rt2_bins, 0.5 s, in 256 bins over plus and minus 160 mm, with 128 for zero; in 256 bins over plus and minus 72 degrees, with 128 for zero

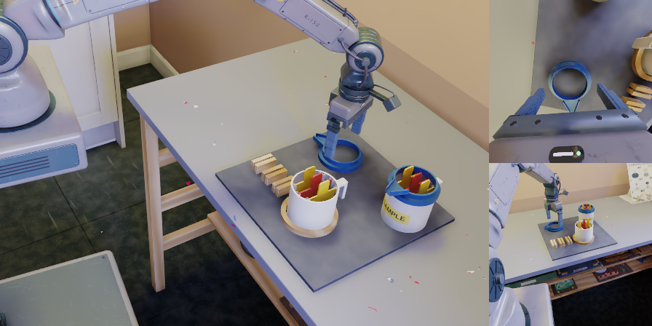R 701 -213 880, -1 1 -100, -88 -47 1, 104. Base. Camera 50 -1026 1687, 34 67 -66, 91 -41 6

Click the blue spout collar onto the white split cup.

0 129 128 110 127 128 128 14 128 128 128
